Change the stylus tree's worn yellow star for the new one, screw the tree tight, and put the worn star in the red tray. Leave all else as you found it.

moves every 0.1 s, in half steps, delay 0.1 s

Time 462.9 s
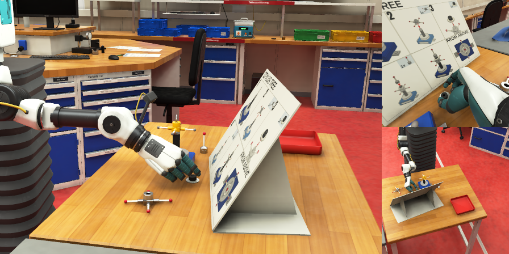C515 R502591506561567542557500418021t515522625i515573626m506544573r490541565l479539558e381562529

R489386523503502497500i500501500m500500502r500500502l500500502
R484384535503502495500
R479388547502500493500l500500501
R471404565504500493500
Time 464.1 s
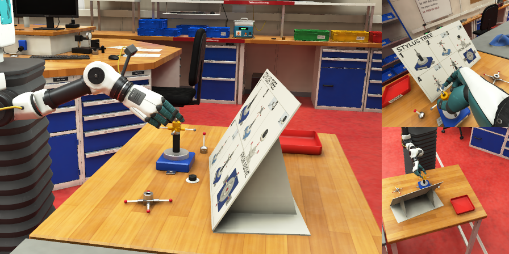C515 R491573532567560544555500417023t515521625i515573626m506543574r490540566l479539560e370569545

R499516502
hold
hold
hold
hold
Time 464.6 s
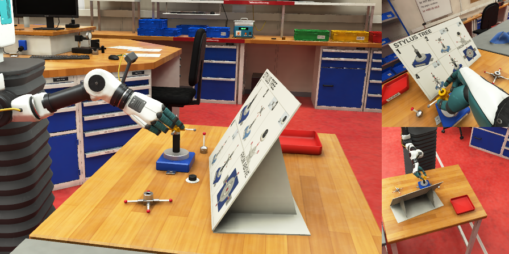C515 R491575532567560544555500417023t515521625i515573626m506543574r490540566l479539560e369570545

Rt500506500i500494500
hold
Rt500506500i500494500
Rt500506500i500494500
Rt500505500i500494500
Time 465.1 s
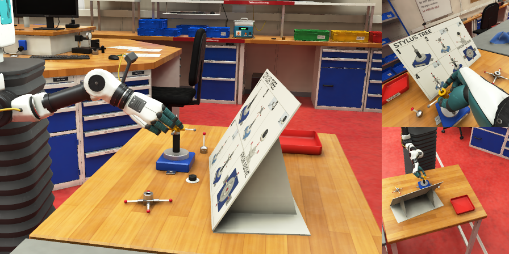C515 R491575532567560544555500417013t515527625i515567626m506543574r490540566l479539560e369570545

Rt500505500i500494500
Rt500500499i501494500
Rt501505499i501495499r500500499
Rt501510497i501492497m500500498r500500498l500500498
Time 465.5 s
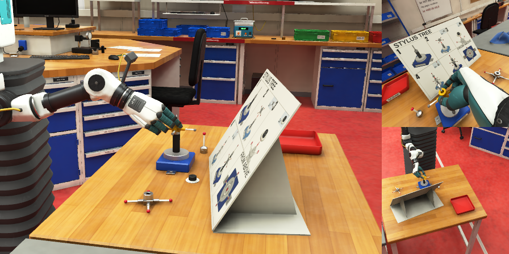C515 R491575532567560544555500417010t515528625i516562626m506543574r490540566l479539560e369570545

Rt501515496i501489496m500500497r500500497l501500497
R499484502t501512497i501491497m500500497r500500497
R499466502t501508498i501494498m500500497r499500497l501501497
R500442502t501506499i501495499m500500497r499500497
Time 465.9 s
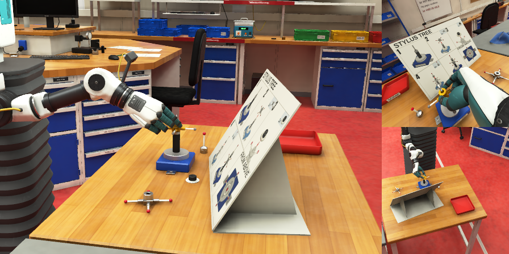C515 R491571532567560544555500417008t515530624i515562626m506544571r490540562l479540556e370569545

R499430502m500500497r500500497l500500498
R488424495t501507498i501493498m500500497l500501498
R473426482t501508498i501492497m500500497r500501498
R452456464498502500500t501509497i501491497m500500497r500501498l500501498
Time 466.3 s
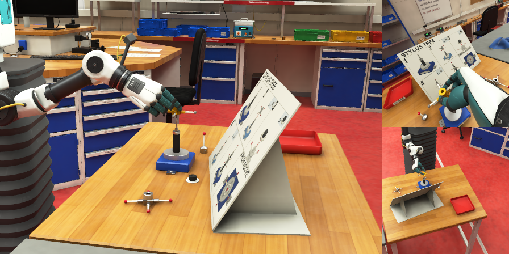C515 R489560531567560544555500417008t515530624i515562626m507544567r490541560l479541554e372568543

R437508452t501511497i501490497m500500497r500501498
R429556447500502500500t501512497i501489497r500501498l500501498
R430580449500502500500i502488497m500501498
R435586452500504498500t501510497i501490497m500501498r499501498
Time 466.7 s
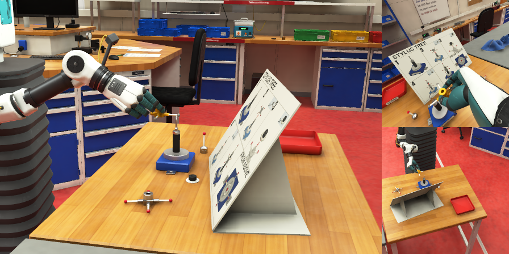C515 R475569520567560543554500416008t515531624i515562626m507545564r490542557l478542552e357570530

R438588456t501506499i501493498m500501499
R442590457t501505499i501495499m500500501r500501500l500499501
R445592460500502500500m500499502r500500502
R455592466m500499503l501499502
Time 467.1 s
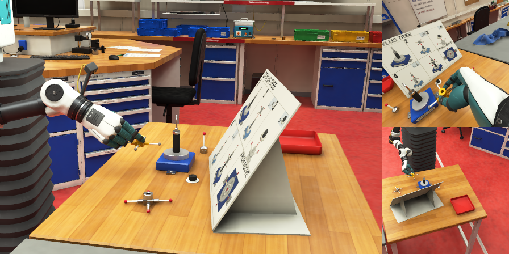C515 R466585512568560542552499415009t515530625i515563626m507545564r490543557l478541552e340568520

R470584479r500499502
R485566491500502500500
R496546499
R500524502
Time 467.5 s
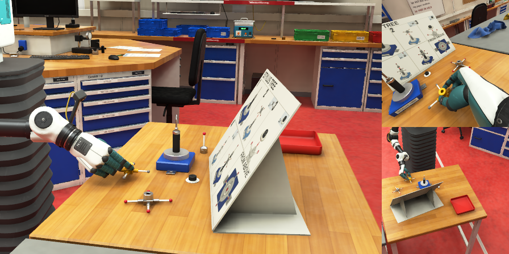C515 R461598509569560541551500414008t515530624i516563626m507544566r490542559l479541553e336568521

hold
R500500502
hold
hold
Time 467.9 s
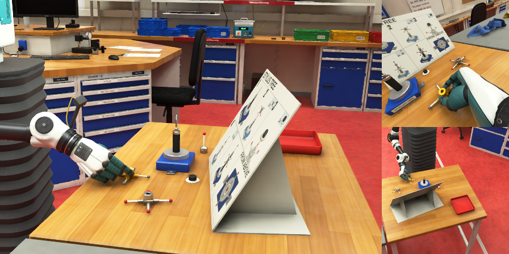C515 R461600509569560541551500414008t515530624i516563626m507544566r490542559l479541553e336568522

hold
hold
hold
R502498501
hold
